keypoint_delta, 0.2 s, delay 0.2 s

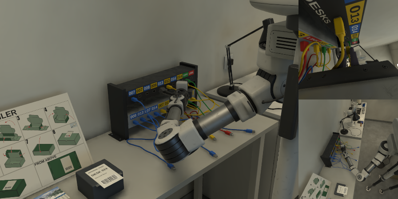R 151 514 1418, 23 0 97, 0 -100 0, 12. Camera 1457, -1 38 93, 100 3 0

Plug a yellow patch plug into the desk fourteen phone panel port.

R498498506499488499499512499
